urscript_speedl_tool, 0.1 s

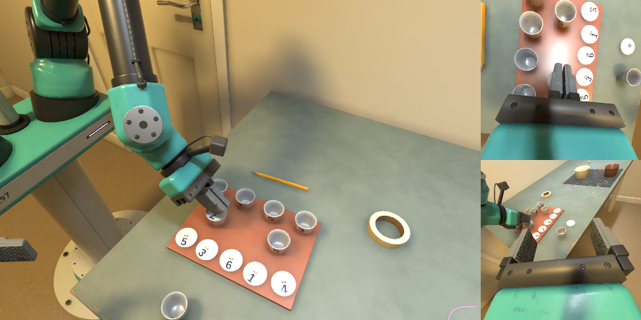R -268 307 107, 99 13 9, 9 1 -100, 94. L -52 425 308, 62 71 -34, -48 0 -88, 2. Camera 494, -2 71 71, 100 2 0

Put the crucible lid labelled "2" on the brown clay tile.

speedl(in_tool([0.000, 0.000, 0.000, 0.00, 0.00, 0.00]), a=5) # right
rq_move(0) # right
speedl(in_tool([0.031, 0.000, -0.032, 0.00, 0.00, 0.00]), a=5) # left
rq_move(255) # left
